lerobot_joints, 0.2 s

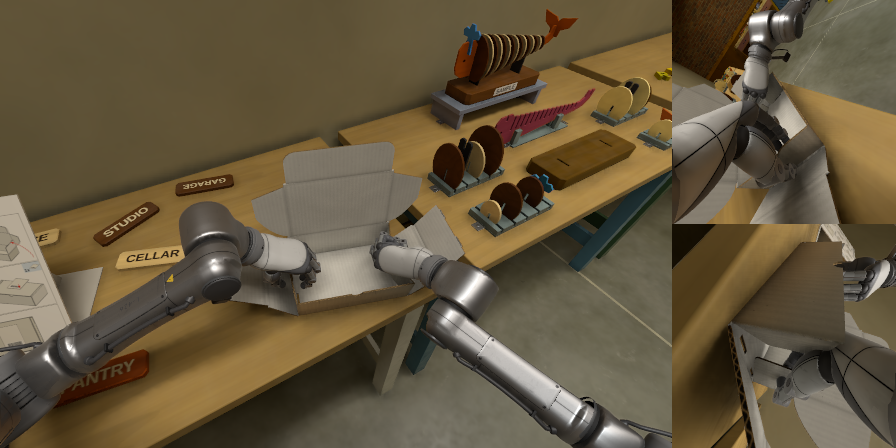R joints 10 33 -41 113 6 -26 -49, 622 -123 52, 93 -1 -38, 2 100 2, 0, tips 18 42 123, 20 55 123, 7 48 68, -11 46 61. L joints 26 38 -42 129 47 -73 -16, 508 86 61, 20 4 -98, -18 98 0, 28, tips 15 -29 134, 25 -73 135, 7 -73 135, -11 -73 131. Torso joints 778. Base. Head 0 47. Camera 132 0 636, 68 0 -73, -1 -100 0
{"right_j1.pos": 10.1, "right_j2.pos": 33.1, "right_j3.pos": -40.7, "right_j4.pos": 113.1, "right_j5.pos": 6.5, "right_j6.pos": -25.9, "right_j7.pos": -49.4, "right_grip.pos": 0, "right_thumb_x.pos": 18.1, "right_thumb_y.pos": 41.6, "right_thumb_z.pos": 122.6, "right_index_x.pos": 19.8, "right_index_y.pos": 54.8, "right_index_z.pos": 122.8, "right_middle_x.pos": 7.3, "right_middle_y.pos": 48.4, "right_middle_z.pos": 67.9, "right_ring_x.pos": -11.1, "right_ring_y.pos": 46.3, "right_ring_z.pos": 60.5, "left_j1.pos": 25.9, "left_j2.pos": 38.0, "left_j3.pos": -42.1, "left_j4.pos": 128.6, "left_j5.pos": 47.5, "left_j6.pos": -73.2, "left_j7.pos": -15.5, "left_grip.pos": 27, "left_thumb_x.pos": 14.9, "left_thumb_y.pos": -28.6, "left_thumb_z.pos": 134.2, "left_index_x.pos": 24.5, "left_index_y.pos": -72.7, "left_index_z.pos": 135.3, "left_middle_x.pos": 6.8, "left_middle_y.pos": -72.9, "left_middle_z.pos": 135.2, "left_ring_x.pos": -11.1, "left_ring_y.pos": -72.9, "left_ring_z.pos": 131.4, "t1.pos": 777.6, "forward.pos": 0.0, "left.pos": 0.0, "turn_left.pos": 0.0, "pan.pos": -0.3, "tilt.pos": 46.9}

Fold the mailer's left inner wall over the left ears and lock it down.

{"right_j1.pos": 9.5, "right_j2.pos": 32.4, "right_j3.pos": -40.5, "right_j4.pos": 111.9, "right_j5.pos": 5.7, "right_j6.pos": -24.0, "right_j7.pos": -50.2, "right_grip.pos": 0, "right_thumb_x.pos": 22.1, "right_thumb_y.pos": 71.3, "right_thumb_z.pos": 104.6, "right_index_x.pos": 24.9, "right_index_y.pos": 34.6, "right_index_z.pos": 109.5, "right_middle_x.pos": 7.3, "right_middle_y.pos": 48.5, "right_middle_z.pos": 68.0, "right_ring_x.pos": -11.0, "right_ring_y.pos": 45.8, "right_ring_z.pos": 60.5, "left_j1.pos": 26.0, "left_j2.pos": 38.1, "left_j3.pos": -42.1, "left_j4.pos": 128.5, "left_j5.pos": 47.7, "left_j6.pos": -73.2, "left_j7.pos": -15.6, "left_grip.pos": 24, "left_thumb_x.pos": 15.4, "left_thumb_y.pos": -31.1, "left_thumb_z.pos": 134.2, "left_index_x.pos": 24.5, "left_index_y.pos": -70.7, "left_index_z.pos": 135.3, "left_middle_x.pos": 6.8, "left_middle_y.pos": -70.9, "left_middle_z.pos": 135.2, "left_ring_x.pos": -11.1, "left_ring_y.pos": -70.5, "left_ring_z.pos": 131.4, "t1.pos": 777.1, "forward.pos": 0.0, "left.pos": 0.0, "turn_left.pos": 0.0, "pan.pos": -0.2, "tilt.pos": 46.9}
